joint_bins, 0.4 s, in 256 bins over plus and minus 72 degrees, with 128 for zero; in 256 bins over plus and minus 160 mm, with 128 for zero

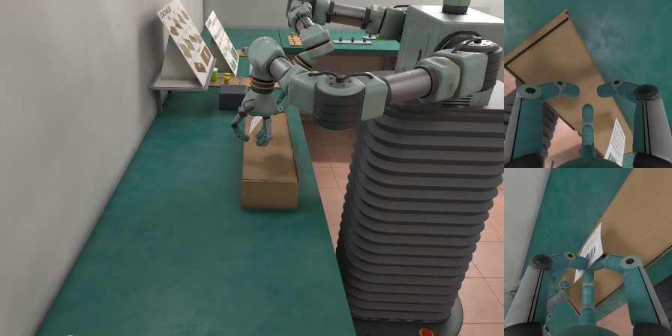R joints 99 14 -102 118 -154 102 73, 507 3 985, 57 4 -82, -82 -6 -57, 0, tips 0 -9 132, 5 3 132, -6 3 132. L joints 83 31 -81 97 -139 115 29, 537 143 947, 10 1 -100, 99 3 10, 30, tips 0 23 133, 20 -11 133, -19 -12 132. Torso joints 370. Base. Camera 517 1128 1436, 2 -86 -50, -100 -4 2

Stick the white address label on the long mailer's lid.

127 128 127 128 127 127 128 0 128 128 128 128 128 128 128 128 128 128 128 128 128 128 128 128 53 128 128 128 128 128 128 128 128 128 128 128 128 128
